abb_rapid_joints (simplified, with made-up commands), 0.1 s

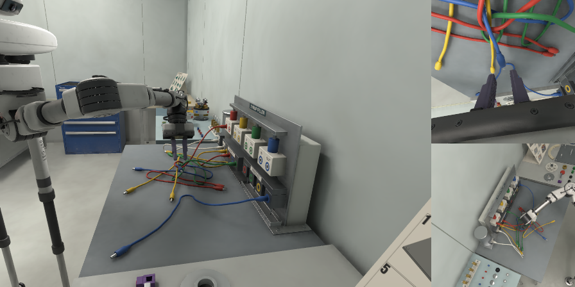R joints 23 109 -95 105 89 -109 143, 712 129 904, 22 -52 -83, 91 42 -2, 25. Torso joints 540. Base. Camera 926 -680 1240, -10 94 -32, 99 13 5
MoveAbsJ [23.1,109.4,-94.7,105.4,88.5,-109.2,143.3], v10, fine, tool0;
g_MoveTo 25.1;
Set_torso [539.7];
Set_base [0.0,0.0,0.0];

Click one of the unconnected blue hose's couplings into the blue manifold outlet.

MoveAbsJ [24.1,107.3,-95.1,106.0,87.4,-107.4,143.7], v100, fine, tool0;
Set_base [0.1,0.1,0.0];
